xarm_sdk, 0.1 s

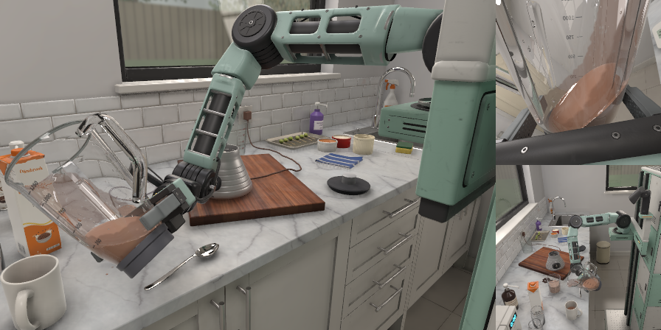R 461 365 172, -54 84 -1, 67 42 -60, 105. Camera 23 506 422, 72 -62 -31, -65 -76 0
arm.set_servo_cartesian([461.3, 365.0, 172.2, -90.8, -52.8, 33.1])
arm.set_gripper_position(811)

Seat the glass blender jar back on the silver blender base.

arm.set_servo_cartesian([448.2, 381.3, 168.3, -90.2, -50.2, 35.6])
arm.set_gripper_position(733)
